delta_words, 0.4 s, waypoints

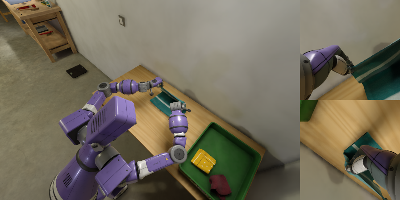R 299 861 635, 55 21 81, -14 98 -16, 0, tips 22 44 124, 16 55 126, 4 44 124, -13 47 122. L 128 842 817, 43 82 37, -63 57 -54, 0, tips 13 -39 125, 21 -52 126, 5 -51 126, -13 -47 122. Base. Camera 1778, 3 79 61, 100 -3 0

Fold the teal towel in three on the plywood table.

R left 49 down 47 near 51 tipnear 6 cw 2 tipleft 4t496525488i503481493m501495497r500500500 L left 52 down 62 near 53 tipnear 2 tipleft 2t506472488i498519492m500509495r500499500 B500500500
